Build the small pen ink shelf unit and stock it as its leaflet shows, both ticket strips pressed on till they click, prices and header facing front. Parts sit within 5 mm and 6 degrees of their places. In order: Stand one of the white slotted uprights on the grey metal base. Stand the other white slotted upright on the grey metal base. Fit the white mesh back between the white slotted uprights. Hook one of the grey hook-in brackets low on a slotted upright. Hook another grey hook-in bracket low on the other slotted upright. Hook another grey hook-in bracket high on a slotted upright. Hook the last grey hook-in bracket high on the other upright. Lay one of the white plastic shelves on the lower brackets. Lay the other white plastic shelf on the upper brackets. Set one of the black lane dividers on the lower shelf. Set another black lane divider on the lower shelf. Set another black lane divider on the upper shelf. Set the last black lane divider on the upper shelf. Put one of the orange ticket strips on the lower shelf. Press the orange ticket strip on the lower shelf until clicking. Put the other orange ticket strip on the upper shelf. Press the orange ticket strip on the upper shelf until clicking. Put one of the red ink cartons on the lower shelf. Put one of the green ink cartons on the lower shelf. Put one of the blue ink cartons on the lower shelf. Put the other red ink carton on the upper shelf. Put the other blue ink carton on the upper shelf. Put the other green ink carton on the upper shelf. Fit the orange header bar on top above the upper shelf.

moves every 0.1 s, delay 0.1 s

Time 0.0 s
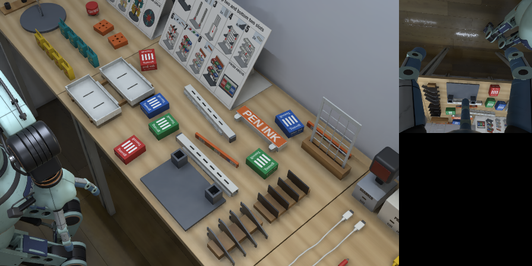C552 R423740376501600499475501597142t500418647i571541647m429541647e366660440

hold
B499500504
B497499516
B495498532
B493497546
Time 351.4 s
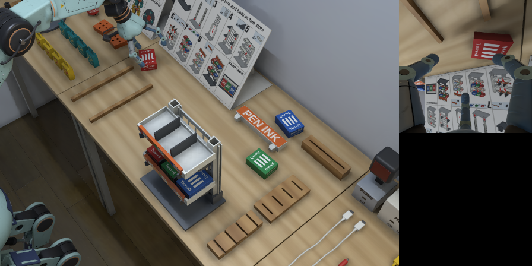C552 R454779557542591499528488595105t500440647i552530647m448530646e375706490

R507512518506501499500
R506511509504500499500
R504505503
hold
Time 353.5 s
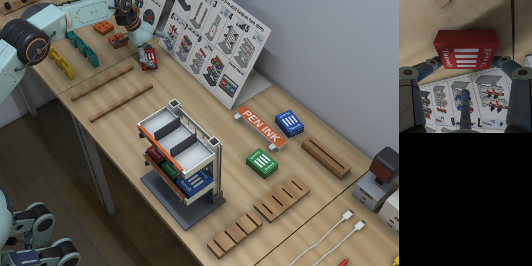C552 R459793567543590508530478593088t500449647i547528647m457525646e380719496

Rt500536490i456472483m540477483
Rt500531492i468471487m523487490
Rt500533491i477465488m507496498
Rt500525495i492464494m489506508
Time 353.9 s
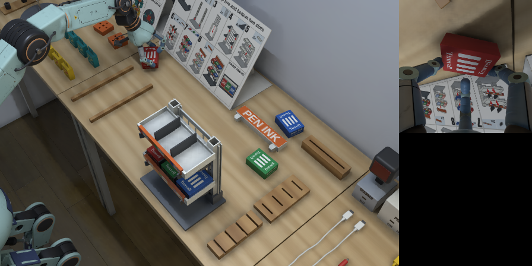C552 R459793567543590508530478593051t500451646i528535645m493504634e380719496

Rt500518498i500470498m482510510
R500499500t500512499i504477500m479512509
R500493500t500511499i500483499m483510505
R500485500t500510500i495487499m488507503
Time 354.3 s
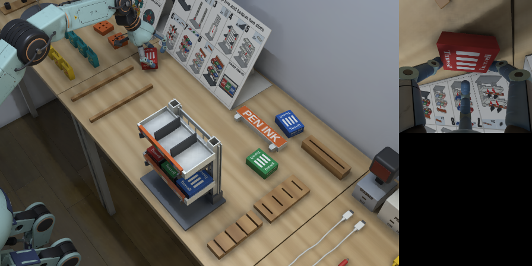C552 R459793567543590508530478593067t500450647i540529647m479512643e380719496

R500479500t500509500i494489499m492505501
R500476500t500508500i493490500m495503501
R500480500t500510499i492488499m499501500
R500485500t500514498i487485498m505497499
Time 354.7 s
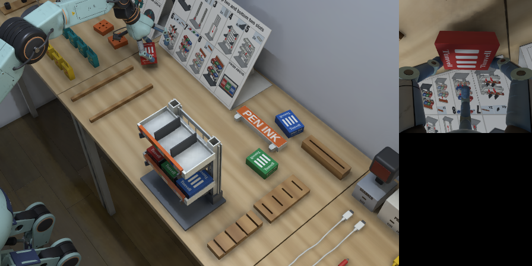C552 R459785567543590508530478593078t500450647i544529647m467519646e379717495

R500492500t500518497i481481496m510494497
Rt500518497i480480495m511494497
Rt500515498i484481497m504498499
Rt500512499i489483498m497502501
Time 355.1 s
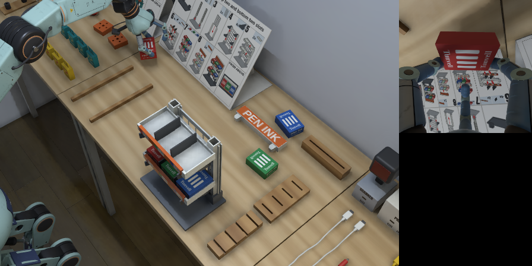C552 R459780567543590508530478593073t500451647i543529647m472516645e379716495

R500500499t500509499i493486499m492505502
R501496493500501501500t500508499i493488499m491505502
R503490484499503501500t500508499i494490499m493504501
R505484473498506502500t500507500m495503501
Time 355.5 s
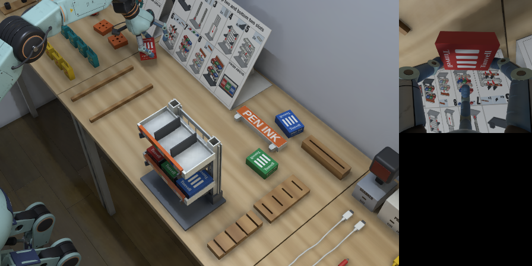C552 R459780566543590507530478593076t500450647i544529647m469518645e379715494

R506478463497508502500t500510499i490487499m501499500
R506474455497510502500t500514499i485483498m506496499
R506470449497512502500t500518497i481481496m511493497
R506469445497513503500i482481496
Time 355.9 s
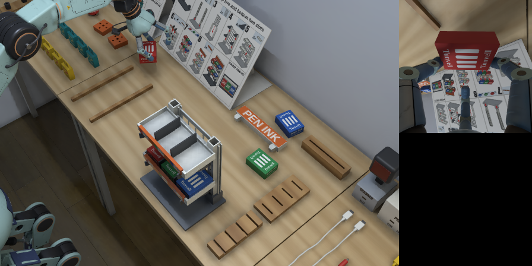C552 R462771551541591500541482589077t500450647i544529647m468519646e378706487

R507469445498513502500t500514498i486482497m502499499
R508469445498514501500t500511499i490484498m496503501
R508469445499514501500t500509499i492486499m493505502
R508469446499514500500t500508499i493488499m493505502
